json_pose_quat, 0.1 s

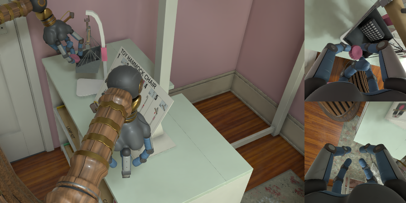R 450 -56 292, -1 0 -100, 99 16 -1, 43, tips 0 -31 178, 31 0 179, 0 31 179, -31 0 179. L 143 622 191, 39 6 -92, 91 15 40, 0, tips 0 37 179, 32 -1 180, 0 26 113, -33 0 181. Base. Camera 512 -660 1038, 1 76 -65, 100 3 5
{"right": {"position": [0.450, -0.056, 0.292], "rotation": [0.004, -0.648, -0.762, 0.002], "gripper": 0.043, "thumb": [0.000, -0.031, 0.178], "index": [0.031, 0.000, 0.179], "middle": [0.000, 0.031, 0.179], "ring": [-0.031, 0.000, 0.179]}, "left": {"position": [0.143, 0.622, 0.191], "rotation": [0.132, 0.634, 0.746, 0.155], "gripper": 0.000, "thumb": [0.000, 0.037, 0.179], "index": [0.032, -0.001, 0.180], "middle": [0.000, 0.026, 0.113], "ring": [-0.033, 0.000, 0.181]}, "base": [0.000, 0.000, 0.000]}

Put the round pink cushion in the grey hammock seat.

{"right": {"gripper": 0.042}, "left": {"position": [0.155, 0.624, 0.182], "rotation": [0.132, 0.632, 0.747, 0.156], "index": [0.024, -0.001, 0.177], "middle": [0.000, 0.026, 0.114], "ring": [-0.024, 0.000, 0.178]}}
